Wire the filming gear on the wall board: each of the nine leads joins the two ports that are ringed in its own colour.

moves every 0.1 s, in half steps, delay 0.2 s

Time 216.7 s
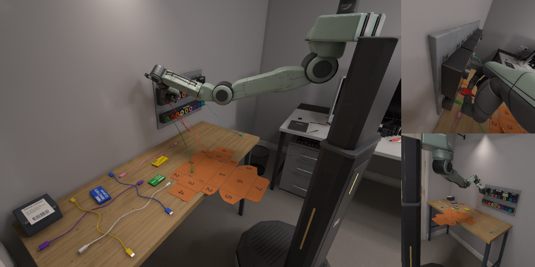C527 R451604550476595520563500578005t522540628i525574631m508554575r486552567e530569490

R496500499t503517492i503482489m500500501r500499501
Rt503520490i503479487
R495498503t503523488i502476484
Rt504525486i500474482
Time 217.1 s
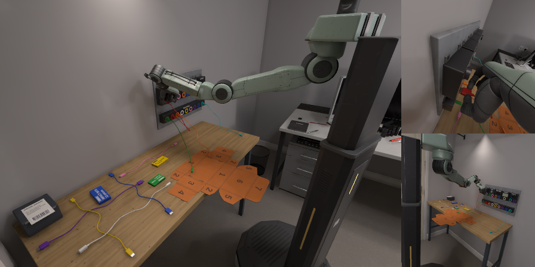C527 R451604550475595520563500578004t523541628i529573631m508555575r486552567e530569490

Rt507528483i505472480
Rt507529482i506471479
hold
hold
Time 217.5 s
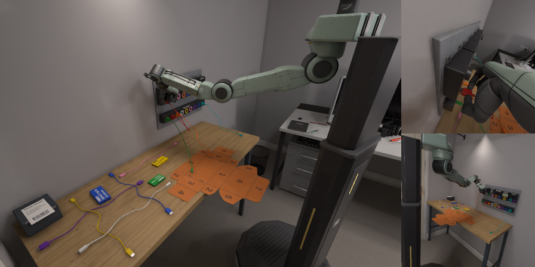C527 R451603550475595520563500578005t521540629i524574631m508555575r486552567e530568490

R497500503500502500500
R493500505500506500500
R490500505499506502500
R489500504499506502500
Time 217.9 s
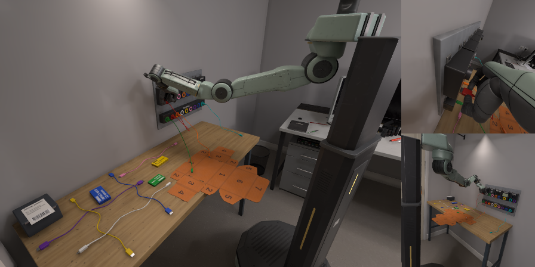C527 R450603550475595521564500577005t521540629i524574631m508555575r486552567e529565490

R489498506
R488500508
R486500509
R484500510t505529481i506472481
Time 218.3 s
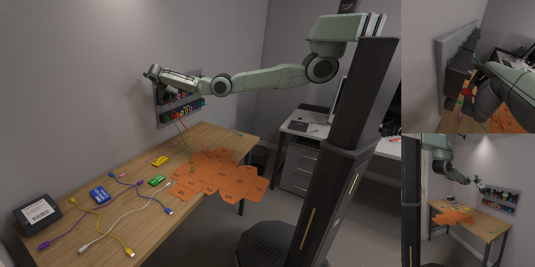C527 R450603550476595521567500574005t521540629i524574631m508555575r486552567e528560491

R484500510
R484500510
R485502505
R483502507
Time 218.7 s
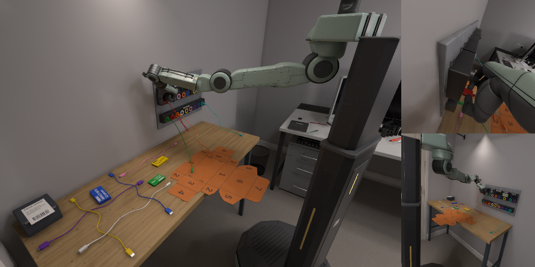C527 R449603552476595521567500574004t519541628i524575631m508555575r486552567e527554491

hold
hold
hold
R492502503500498500500t505515492i503483491
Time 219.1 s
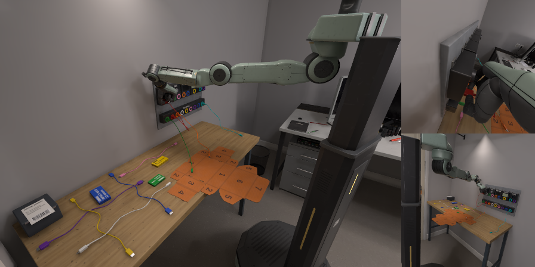C527 R448603552476595521567500574004t518542628i524575632m508555575r486552567e526548492

R497500500t501500500i500499500
R500502500t500499500i500501500
R501502498
Rt500499500
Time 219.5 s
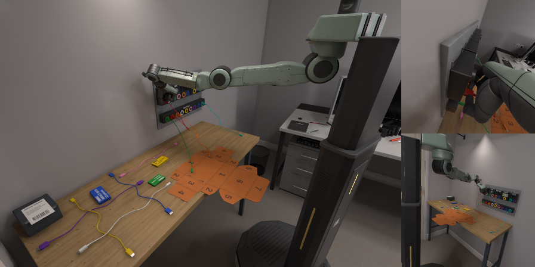C527 R448603552476595521567501574004t518542628i524576632m508555575r486552567e527557491

R503500497t500498500i500501500
R508490494t500494500i499504499m500500501r500500501
R515482489500498500500t502493501m500499506r500498506
R517478486502496501500t503495501i499502499m500497509r500497508
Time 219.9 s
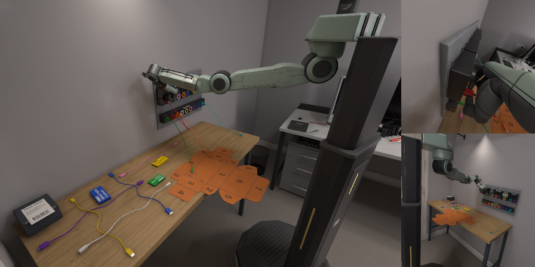C527 R449603551476595521567500575007t518540628i524577632m508555575r486552567e528560491

R520484486502494501500t504498500i500499499m500498509r500497508
R524492484503490503500m500500507r500499506
R527496481503488503500m500500505r500500504
R527498481503486503500r500500503
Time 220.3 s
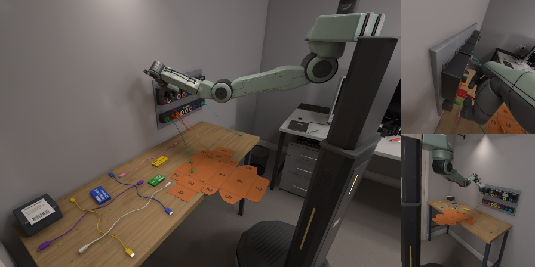C527 R453599548474594521564501577013t521534629i523580631m508552585r486548576e532574489

R527498481503486503500m500500502
R527498481503488503500
R527498481503488503500
R534498476503482505500
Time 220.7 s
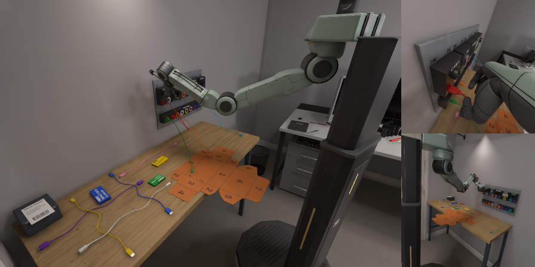C527 R459598544469593520555500584013t522534628i523579630m508552589r486548579e538587486

R542496470503478505500
R544496467503478505500
R546500466503474505500
R551512457502468504500
